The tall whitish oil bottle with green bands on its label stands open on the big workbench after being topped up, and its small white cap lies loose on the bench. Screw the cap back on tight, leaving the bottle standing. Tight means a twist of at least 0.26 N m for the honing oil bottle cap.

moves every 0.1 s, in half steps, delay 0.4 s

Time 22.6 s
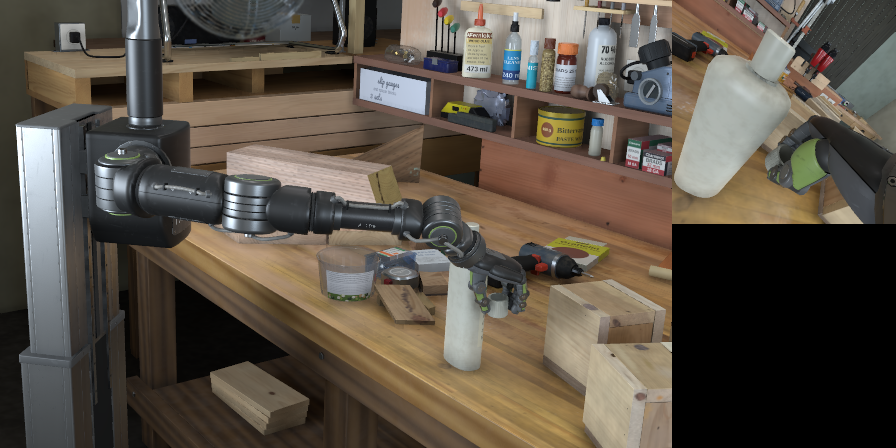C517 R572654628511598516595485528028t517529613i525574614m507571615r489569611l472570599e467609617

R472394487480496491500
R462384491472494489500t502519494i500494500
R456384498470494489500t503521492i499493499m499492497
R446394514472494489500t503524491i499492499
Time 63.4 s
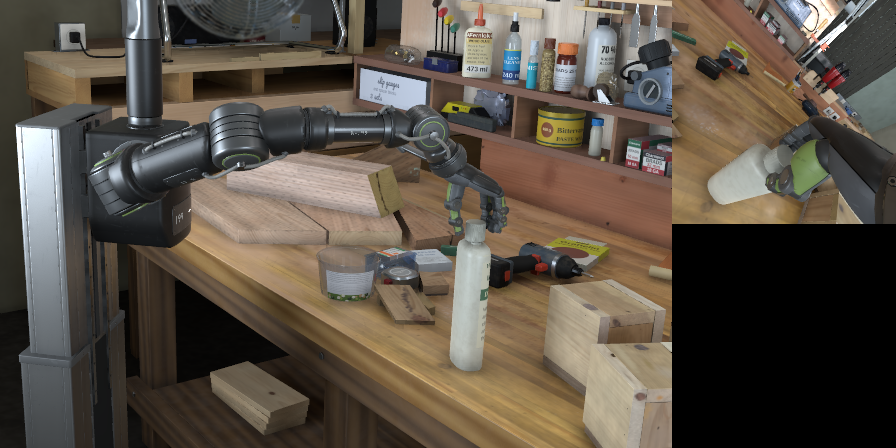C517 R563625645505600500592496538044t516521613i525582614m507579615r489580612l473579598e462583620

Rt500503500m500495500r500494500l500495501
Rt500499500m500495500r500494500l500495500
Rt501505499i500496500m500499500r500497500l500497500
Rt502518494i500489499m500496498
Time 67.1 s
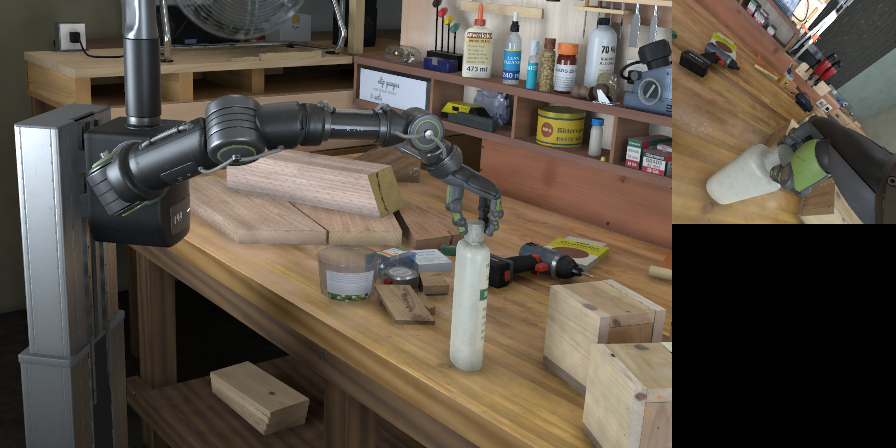C517 R563625645506600499598495518026t516531612i526573614m506572614r489567612l473567599e460578622

R500524502500564504500t509528488m500487496
R500524502500564502500
R500524502500560502500
R500524504500540504500t512528488i497481496
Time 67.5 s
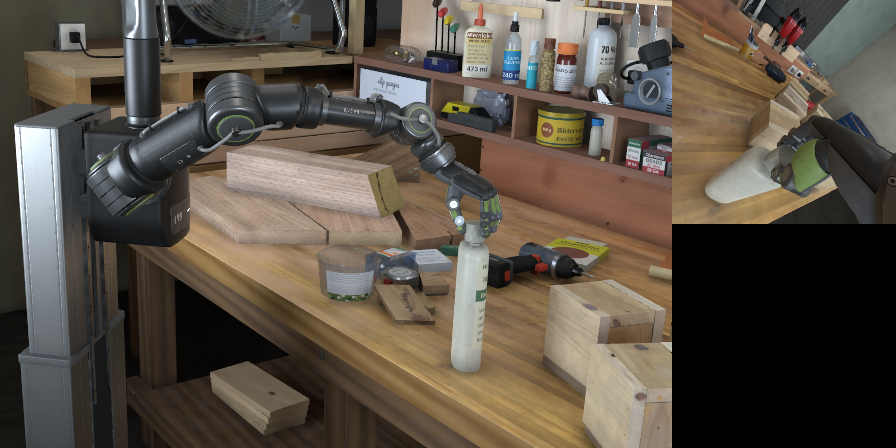C517 R563625645505600497597495476026t513531612i526573614m506573614r489567612l473567599e461573633

R500524504500518504500
hold
R502524502
hold
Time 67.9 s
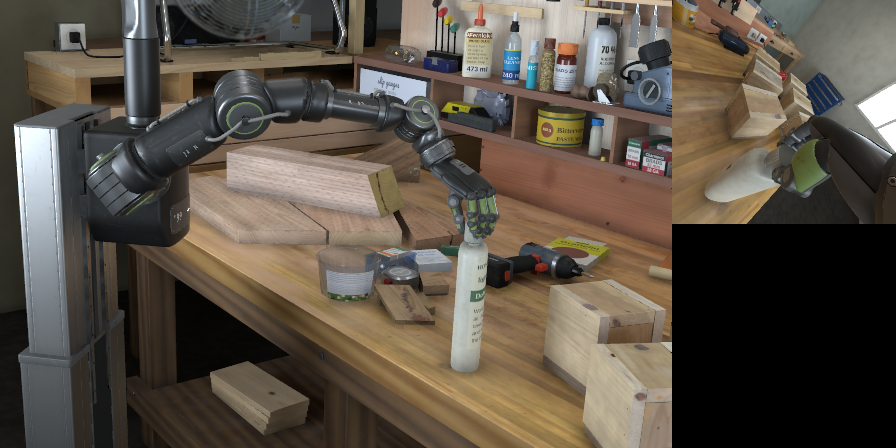C517 R563626645504600496580495440025t513531612i526572614m506573614r489567612l473567599e464576644

hold
R502518502
R502510502t509522492i498485498m500490498l500501500
R502504502t503508498i499495499m500497499
R502500502t499500500i500501500m500501500
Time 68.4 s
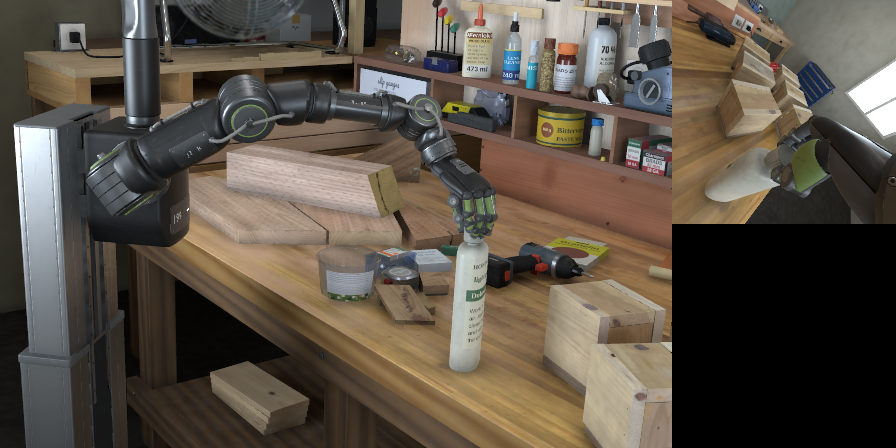C517 R562626645503600496578495437026t514531612i526573614m506572614r489567612l473567599e464576644

R502498502t499500500m500502500r500502500l500501500
Rt500499499i500502500m500502500r500503500l500502500
Rt500499499i500502500m500502500r500504500l500503500
Rt501493500i500506500m500506500r500507500l500507499
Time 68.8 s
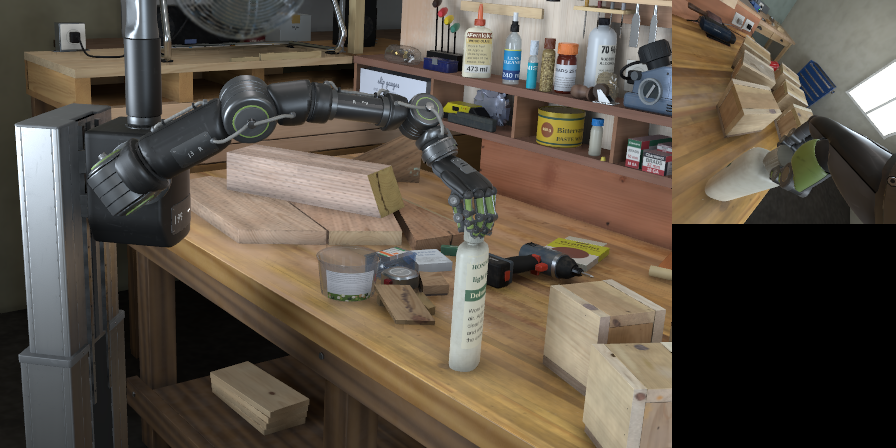C517 R563625645502600496578496437027t515529612i526573614m506572614r489567612l473568599e464576644

Rt502491501r500510500l500510499
Rt503492501i499503500r500509500l500508499
Rt502497501
R496498502l499505499
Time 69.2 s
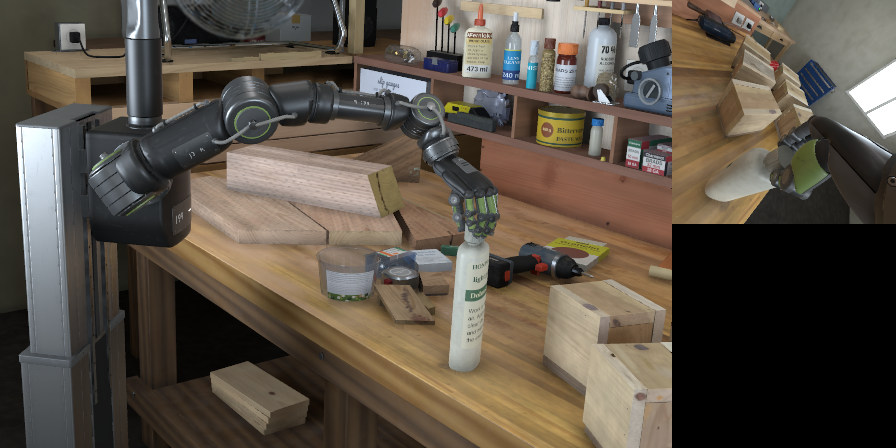C517 R563625645502600496577496437032t514527612i526576614m506575614r489571612l473570599e464576644

R492496500
R486494499500494500500
R488494498500458500500
R494496498500418500500e471476415
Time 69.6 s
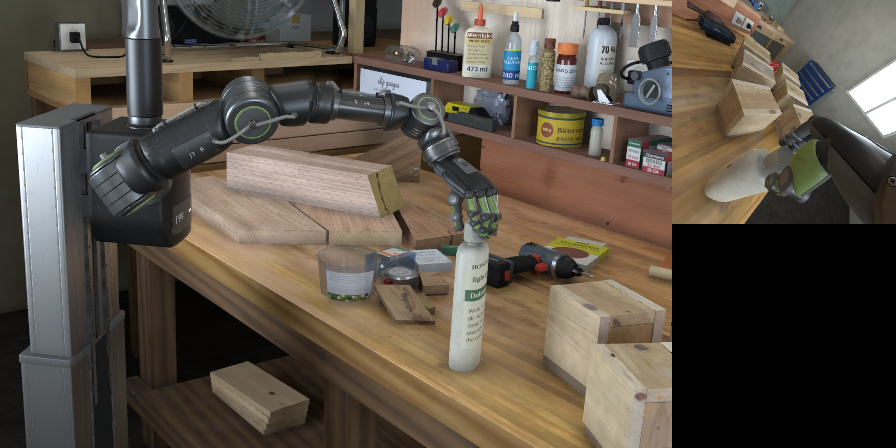C517 R563625645502600496577496437045t516519613i525580614m506580614r489580612l473578598e464576645

R496498498500394500500
R498498498500394500500
R500496500500428498500
hold
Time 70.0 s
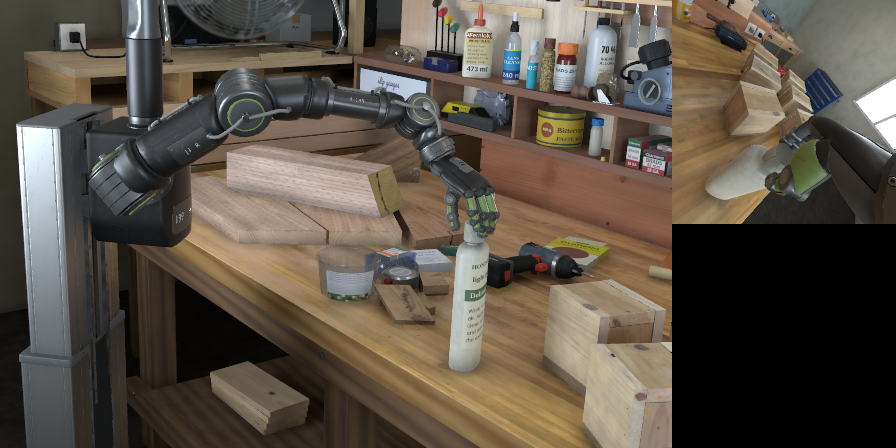C517 R562625645502600496587496451044t516520613i525580614m506580614r489581612l472579598e462573641

hold
hold
hold
R500500502
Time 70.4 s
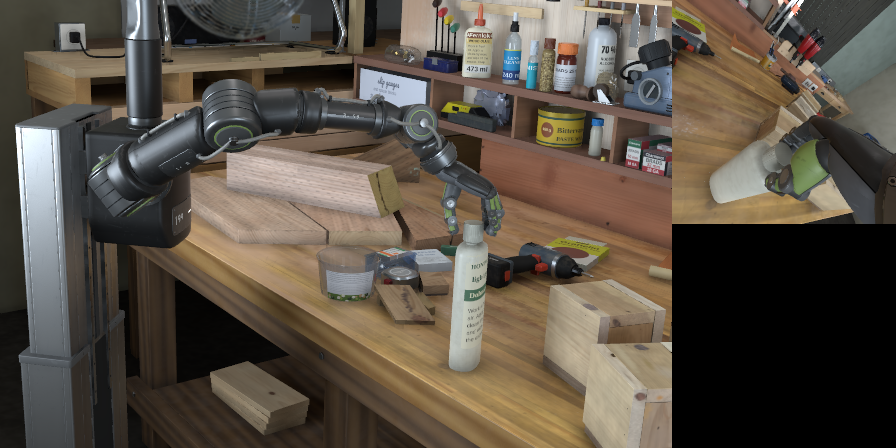C517 R562625644504600498600496508044t516520613i525580614m506580614r489581612l472579598e459575623

R500500506t500503500m500497500r500498500l500497501
R500500508t500506500m500495500r500496500l500495501
Rr500496500l500495501
Rt500505500m500495500r500495500l500496501
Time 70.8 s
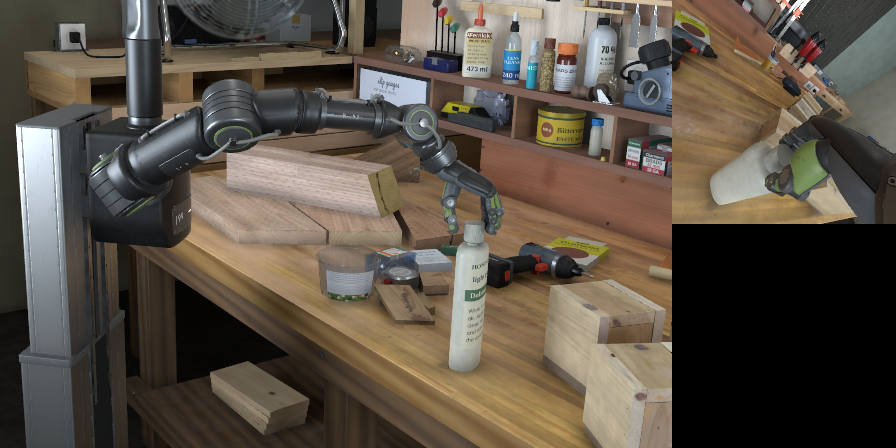C517 R562624644504600498600496508044t516520613i525580614m506580614r489581612l472579598e459575623

Rt500504500m500498500r500494500l500495500
Rt500503500m500501500r500494500
Rt500504500m500501500r500494500
Rt500504500r500494500l500502500
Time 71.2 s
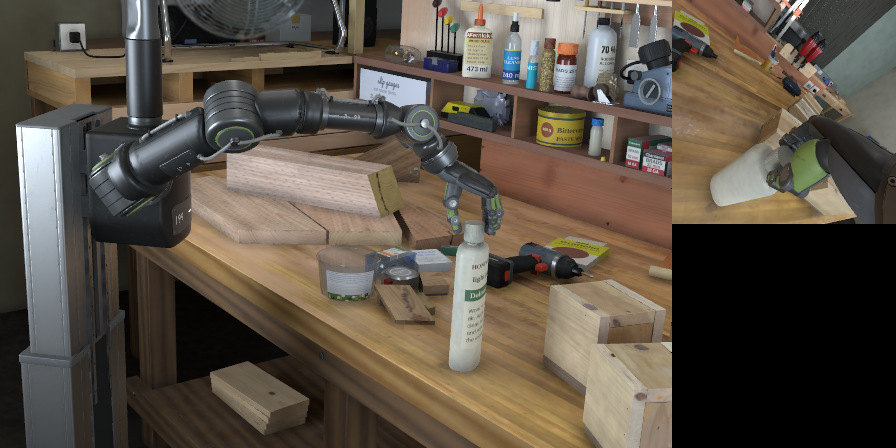C517 R562625645504600498600496508037t516525613i525580614m506576614r489577612l472574599e459576623

Rt500504500r500493500
Rt500504500r500493500
Rt500506498i500496500m500497499r500505500l500502500
Rt501517494i500491500m500494499
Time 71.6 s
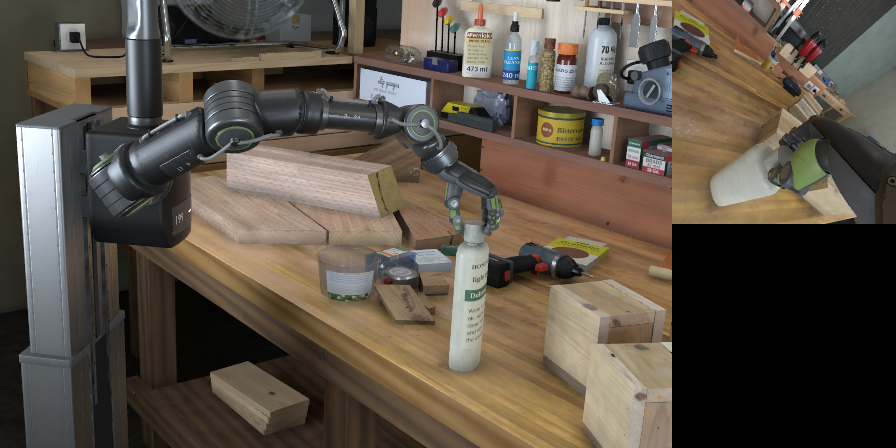C517 R562625645504600498600496508033t517529613i525580614m506576614r489569612l472571599e459576623

Rt503524490i499487499m500492498
Rm500492498
Ri499489499m500490498r500500499l500498500
hold
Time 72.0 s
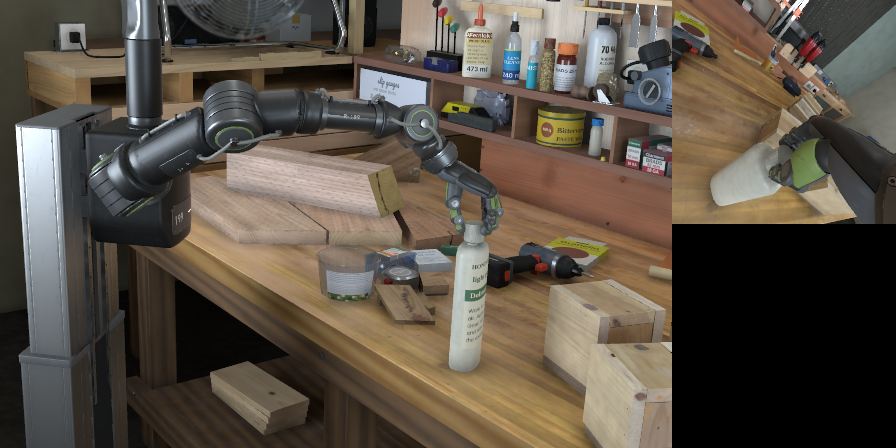C517 R562625645504600498600496508030t516531613i525578614m506576614r489567612l472573599e459576623

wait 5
R500506504
R500516504
R500522502
R500526502t504525489i499488499m500490498
R502526502t505528487i499486498m500489497
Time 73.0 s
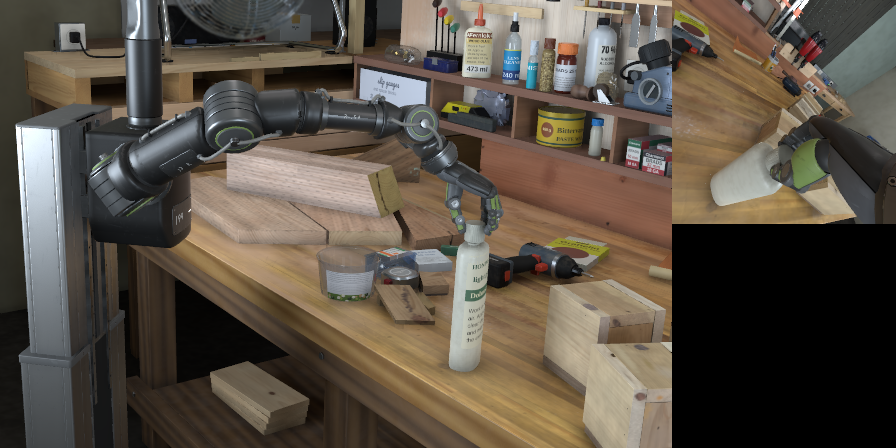C517 R562625645504600498600496508026t516533613i525575614m506576614r489571611l472572599e459576623

Rt505531485i499484498m500488497
hold
hold
R502526504
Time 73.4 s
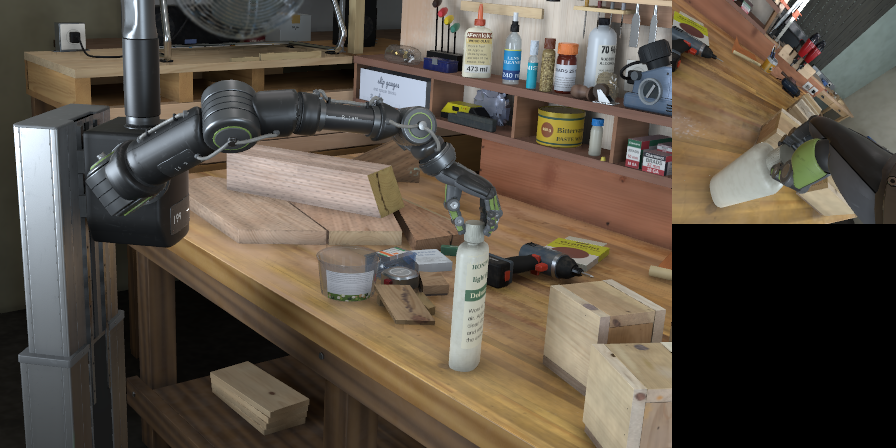C517 R562625645506600498600494508026t516533612i525576614m506576614r489571611l472572599e460576623

R502528508500502504500
R502530508500522504500
R502530508500544504500
R504528508500556504500e508486552
R504528506500560504500e512496556
R504528502500562504500
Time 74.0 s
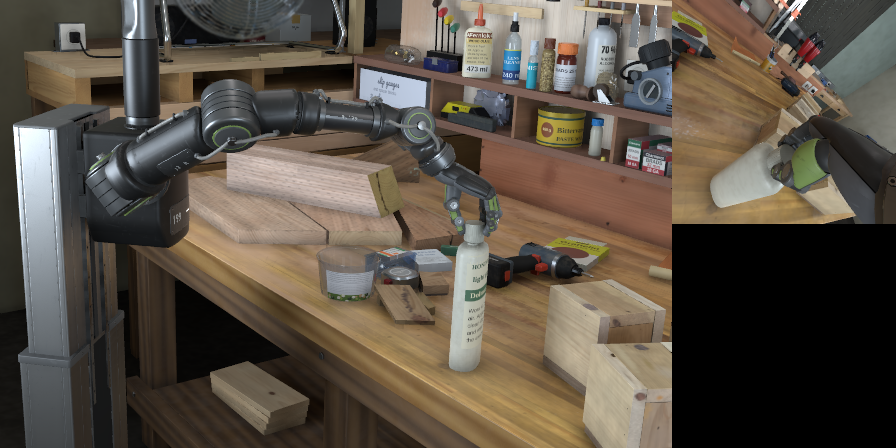C517 R562625645506600499600494505026t515534612i526575614m505576614r489571611l472572599e459576624

R504528500500558504500t511530485m500487498
R502528500500538504500
R500526500500518504500
hold
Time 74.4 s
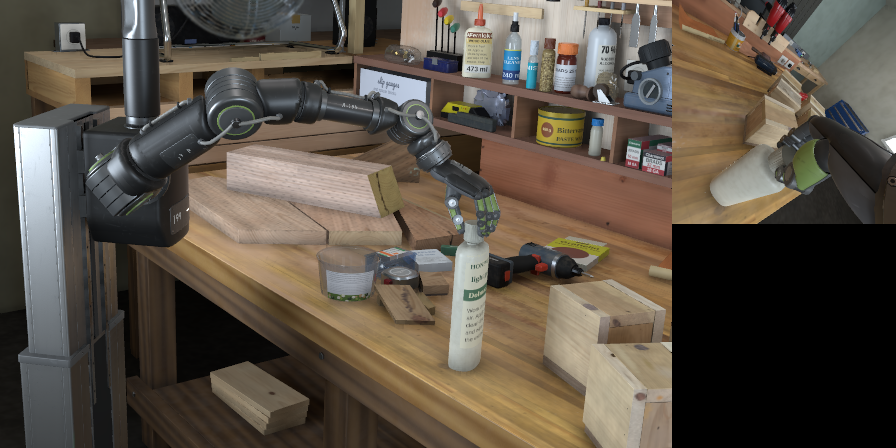C517 R562626646505600497595494469025t509535611i526573614m506578614r489571611l472572599e460572633

hold
R500520496
R502512496t510522491i498490499m499489498
R502506494t503508498i499496500m500496500
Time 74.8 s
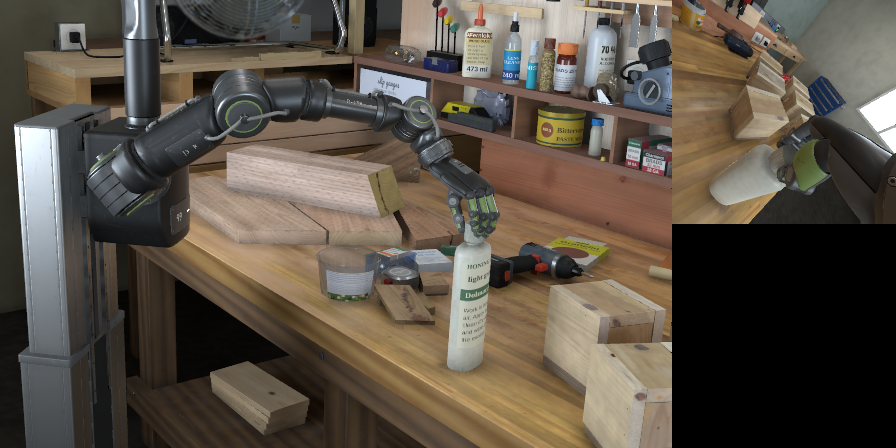C517 R562626647504600496586494449024t507536611i527573614m507579615r489571611l472572599e462573641

R502502494t499500500i500499500m500501500
R500500494t499499500i500501500r500502500l500501500
Rt500499499i500502500m500502500r500503500l500503500
Rt500499499i500502500m500503500r500503500
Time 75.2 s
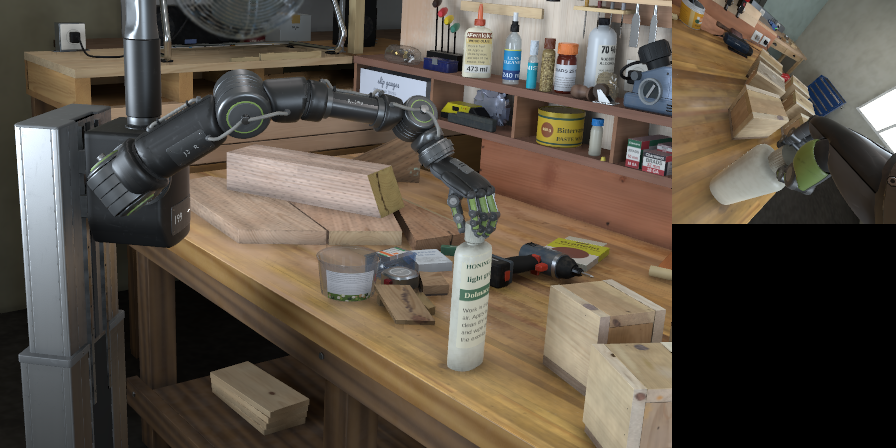C517 R562625646503600496586495449025t508535611i527574614m506579615r489571611l472572599e462574641

Rt502494500i500506500m500506500r500506500l500506499
Rt505487502i499508500m500504500r500506500l500506499
Rt508487502i498508499m500501499r500505500
Rt507492502i498502500m500497500r500503500
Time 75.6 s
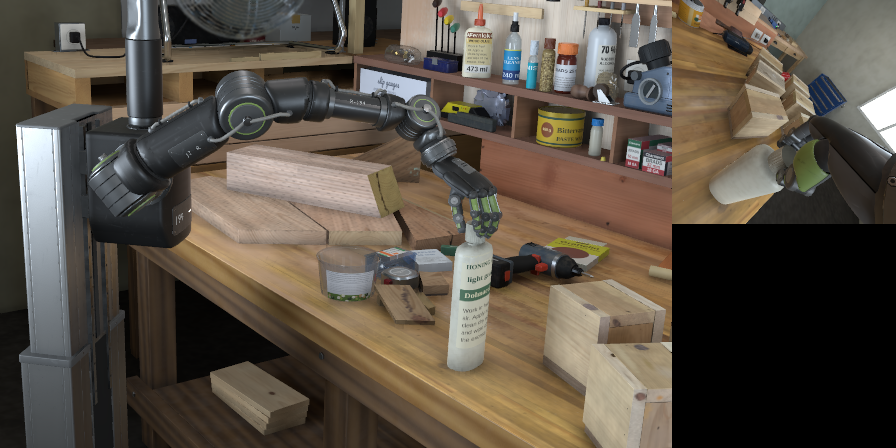C517 R563625646502600496586496449030t507532611i527576614m507581615r489574611l472575599e462574641

R498496502t505496501i499501500m500498500r500503500l500503499
R496482502500496500500t502493500i500506499m500505500r500508500l500507498
R492466502500490500500t501493500i500507499r500508500
R478448503500486500500l500506498
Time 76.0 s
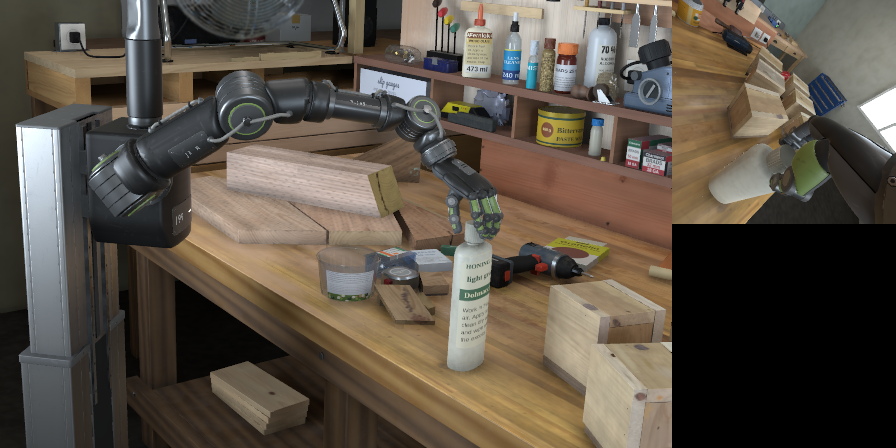C517 R563626645502600496586496449046t512521613i526581614m507584614r489579611l472580598e462574641

R460440503500482500500r500503500l500503499
R436444500500478500500l500502499
R416454501500476500500e422440445
R414468501500476500500
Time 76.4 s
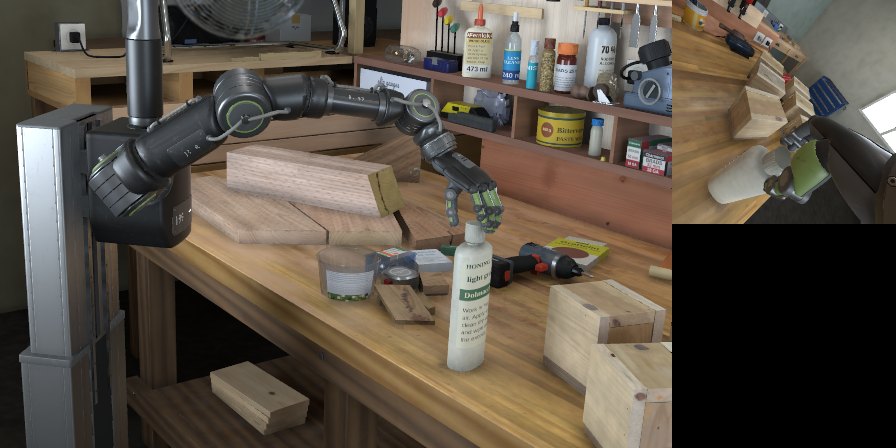C517 R561620645502600496588496453056t516514613i525585613m507587614r489587611l472586596e460571639

R424474501500480500500
R440482502500484502500
R456486504500488502500
R474494503
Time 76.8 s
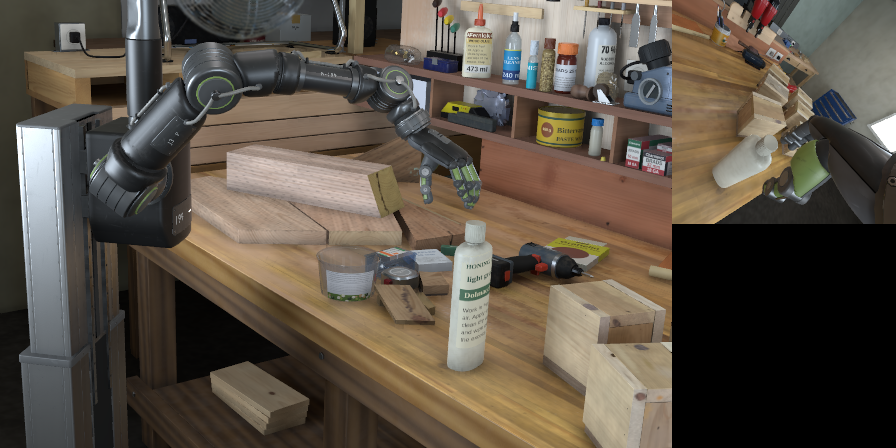C517 R547611645504600497595495468058t516512613i525586613m507588614r489588611l472586596e446560630

R490498502
hold
hold
hold
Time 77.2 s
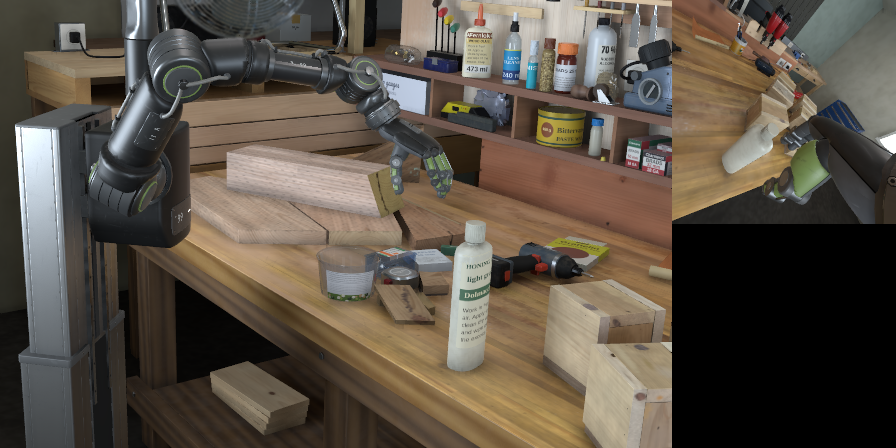C517 R538608645504600497597496476058t516512613i525586613m507588614r489588611l472585596e438557625

hold
hold
R500498500
hold
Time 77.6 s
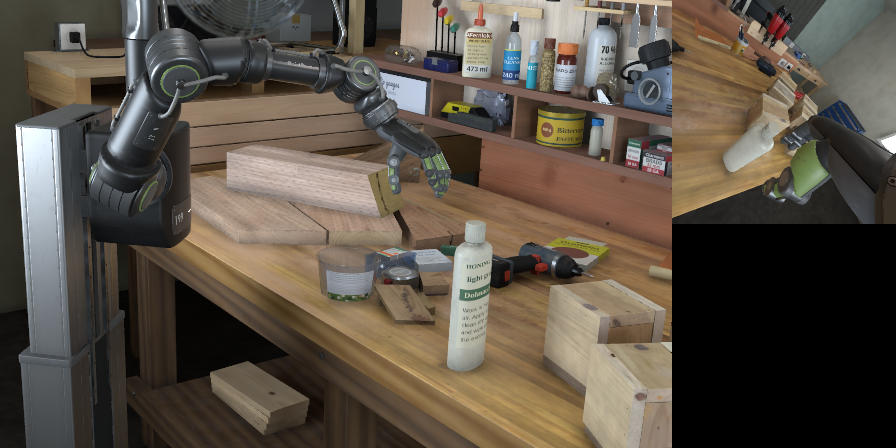C517 R538608645503600497597496476058t516512613i525586613m507588614r489588611l472585596e437556625

hold
R498500502
hold
hold
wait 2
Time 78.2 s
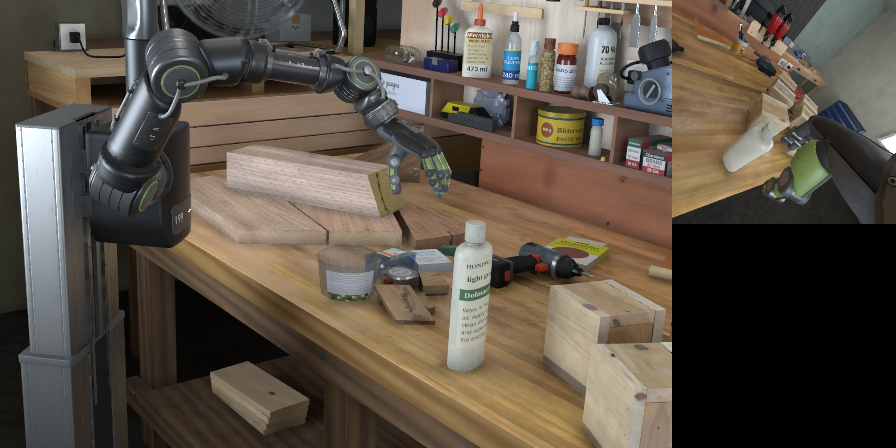C517 R538608645503600497597496476058t516512613i525586613m507588614r489588611l472585596e437556625

hold
hold
hold
hold
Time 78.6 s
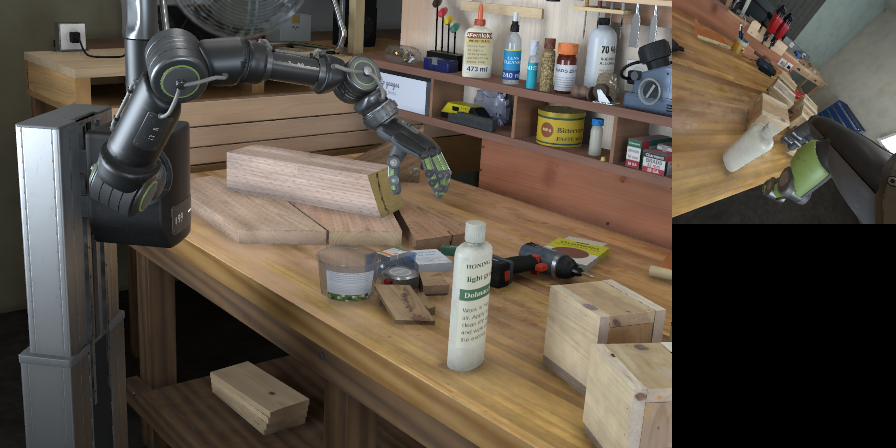C517 R538608645503600497597496476058t516512613i525586613m507588614r489588611l472585596e437556624

hold
hold
hold
hold
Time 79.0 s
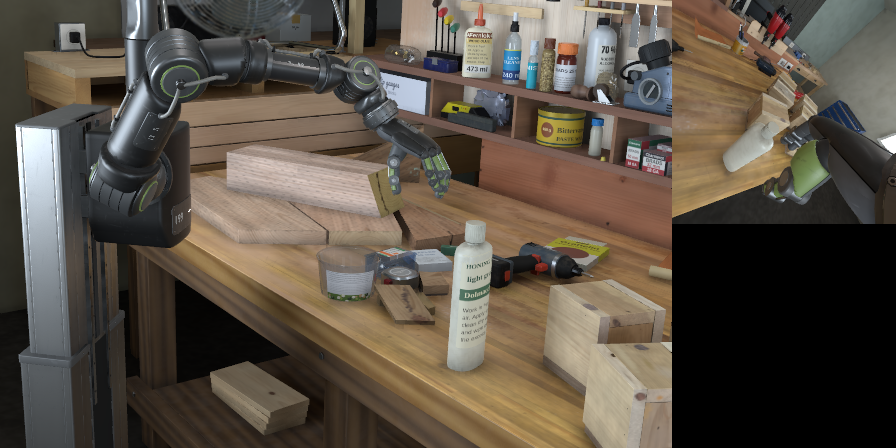C517 R538608645503600497597496476058t516512613i525586613m507588614r489588611l472585596e437556624

done
